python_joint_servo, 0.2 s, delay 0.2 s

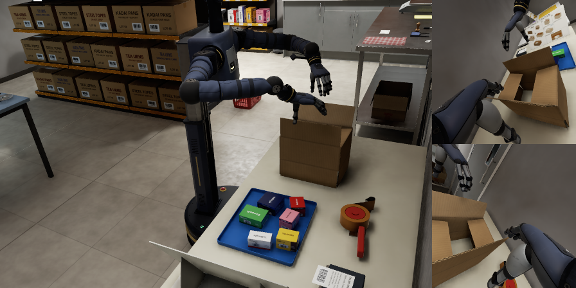R joints 90 81 -93 111 90 -35 -1, 541 -318 1122, 21 14 -97, 84 49 25, 96, tips 15 -12 123, 21 106 124, 4 106 125, -12 107 122, -28 104 102. L joints 74 36 -75 103 77 -48 6, 540 -1 1100, 8 -22 -97, -49 84 -22, 96, tips 15 12 123, 21 -106 124, 4 -106 125, -13 -107 122, -28 -103 103. Torso joints 800. Base. Camera 707 -1684 1786, -34 80 -49, 93 35 -9
right.servo_j([1.573, 1.408, -1.626, 1.933, 1.578, -0.618, -0.010])
right.gripper.move(0.096)
right.move_thumb(0.015, -0.012, 0.123)
right.move_index(0.021, 0.106, 0.124)
right.move_middle(0.004, 0.106, 0.125)
right.move_ring(-0.012, 0.107, 0.122)
right.move_little(-0.028, 0.104, 0.102)
left.servo_j([1.291, 0.636, -1.315, 1.802, 1.337, -0.832, 0.099])
left.gripper.move(0.096)
left.move_thumb(0.015, 0.012, 0.123)
left.move_index(0.021, -0.106, 0.124)
left.move_middle(0.004, -0.106, 0.125)
left.move_ring(-0.013, -0.107, 0.122)
left.move_little(-0.028, -0.103, 0.103)
torso.move(0.800)
base.move(0.000, 0.000, 0.000)

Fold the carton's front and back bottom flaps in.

right.servo_j([1.413, 1.518, -1.639, 1.828, 2.241, -0.589, -0.928])
right.move_ring(-0.012, 0.106, 0.122)
right.move_little(-0.028, 0.105, 0.102)
left.servo_j([1.133, 0.631, -1.192, 1.484, 1.850, -0.885, -0.793])
left.move_index(0.021, -0.105, 0.124)
left.move_ring(-0.013, -0.108, 0.122)
left.move_little(-0.028, -0.104, 0.102)
